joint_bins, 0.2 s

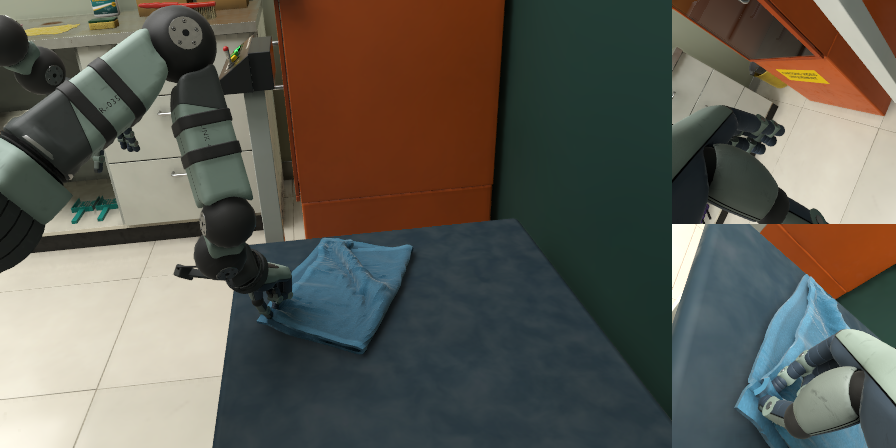R joints 122 20 -42 133 -55 40 -46, 366 -377 17, 5 -1 -100, 98 -17 5, 0, tips 13 32 103, 14 49 104, 6 36 56, -9 34 50. L joints 137 -4 69 101 66 -6 15, 465 -58 227, 0 0 -100, -100 0 0, 81, tips 13 10 103, 18 -89 104, 3 -89 105, -11 -90 102. Torso joints 516. Camera -308 -758 581, 82 31 -48, 32 -94 -7

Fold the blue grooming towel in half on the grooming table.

133 126 124 132 128 125 127 0 128 128 128 128 127 128 128 128 127 128 128 127 128 128 128 128 128 128 128 255 128 128 128 128 128 128 128 128 128 128 128 128 128
